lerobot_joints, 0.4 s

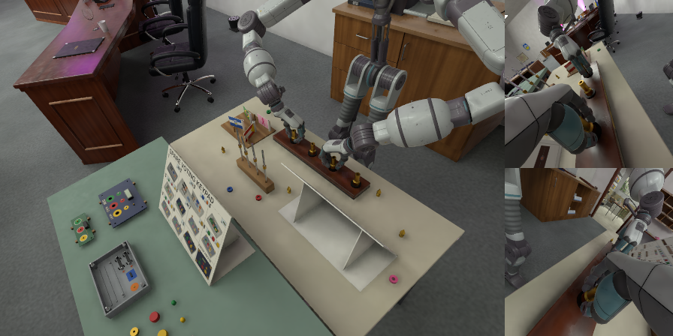R joints 64 40 -90 102 88 -49 -51, 483 -11 59, 0 -1 -100, -23 97 -1, 18, tips 21 36 153, 34 75 154, 8 75 154. L joints 59 66 -88 109 90 -32 -44, 479 240 58, 1 -1 -100, -28 96 -1, 18, tips 22 -38 153, 34 -78 154, 9 -76 154. Torso joints 565. Base. Camera 1160 815 1017, -31 -61 -73, -80 58 -14
{"right_j1.pos": 63.9, "right_j2.pos": 39.8, "right_j3.pos": -89.6, "right_j4.pos": 102.1, "right_j5.pos": 88.1, "right_j6.pos": -48.9, "right_j7.pos": -51.2, "right_grip.pos": 15, "right_thumb_x.pos": 21.1, "right_thumb_y.pos": 36.4, "right_thumb_z.pos": 152.8, "right_index_x.pos": 33.8, "right_index_y.pos": 74.9, "right_index_z.pos": 154.2, "right_middle_x.pos": 8.5, "right_middle_y.pos": 74.8, "right_middle_z.pos": 154.2, "left_j1.pos": 59.0, "left_j2.pos": 65.8, "left_j3.pos": -88.2, "left_j4.pos": 108.9, "left_j5.pos": 90.0, "left_j6.pos": -32.4, "left_j7.pos": -44.3, "left_grip.pos": 15, "left_thumb_x.pos": 21.7, "left_thumb_y.pos": -38.3, "left_thumb_z.pos": 153.2, "left_index_x.pos": 33.6, "left_index_y.pos": -77.8, "left_index_z.pos": 154.3, "left_middle_x.pos": 8.9, "left_middle_y.pos": -75.8, "left_middle_z.pos": 153.9, "t1.pos": 565.2, "forward.pos": 0.0, "left.pos": 0.0, "turn_left.pos": 0.0}

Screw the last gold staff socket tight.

{"right_j1.pos": 54.7, "right_j2.pos": 43.5, "right_j3.pos": -82.8, "right_j4.pos": 110.6, "right_j5.pos": 56.0, "right_j6.pos": -43.4, "right_j7.pos": -5.5, "right_grip.pos": 2, "right_thumb_x.pos": 22.1, "right_thumb_y.pos": 48.5, "right_thumb_z.pos": 149.8, "right_index_x.pos": 32.8, "right_index_y.pos": 69.8, "right_index_z.pos": 152.3, "right_middle_x.pos": 8.5, "right_middle_y.pos": 69.8, "right_middle_z.pos": 152.2, "left_j1.pos": 61.1, "left_j2.pos": 59.9, "left_j3.pos": -86.2, "left_j4.pos": 100.9, "left_j5.pos": 106.0, "left_j6.pos": -53.5, "left_j7.pos": -80.5, "left_grip.pos": 3, "left_thumb_x.pos": 22.3, "left_thumb_y.pos": -50.0, "left_thumb_z.pos": 149.6, "left_index_x.pos": 32.6, "left_index_y.pos": -71.9, "left_index_z.pos": 152.6, "left_middle_x.pos": 8.8, "left_middle_y.pos": -71.6, "left_middle_z.pos": 152.1, "t1.pos": 565.9, "forward.pos": 0.1, "left.pos": 0.0, "turn_left.pos": 0.0}
